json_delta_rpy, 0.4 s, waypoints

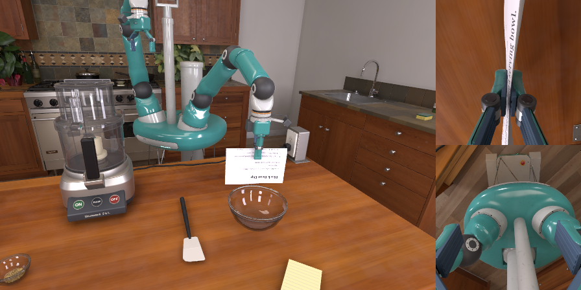R 301 41 452, 0 0 -100, 0 -100 0, 96. L 394 613 133, 0 0 -100, -86 -51 0, 2. Camera 1192 840 493, -84 -40 -37, -44 90 3

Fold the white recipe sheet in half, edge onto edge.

{"right": {"position": {"x": 0.1, "y": 0.2, "z": -0.1}}, "left": {"position": {"x": -0.2, "y": 0.0, "z": 5.7}, "rotation": {"roll": -0.1, "pitch": 0.1, "yaw": 0.0}, "grip": 0.05}}
